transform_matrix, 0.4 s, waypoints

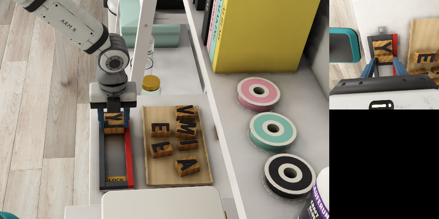R 573 128 48, 0 0 -100, 99 11 1, 50. Camera 654 -685 893, 4 72 -70, 100 0 6
matrix: -0.112 0.994 0.005 0.573 0.994 0.112 0.002 0.128 0.002 0.005 -1.000 0.048; gripper: 0.050

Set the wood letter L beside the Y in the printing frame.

matrix: -0.112 0.994 0.005 0.573 0.994 0.111 0.002 0.130 0.002 0.005 -1.000 0.036; gripper: 0.040
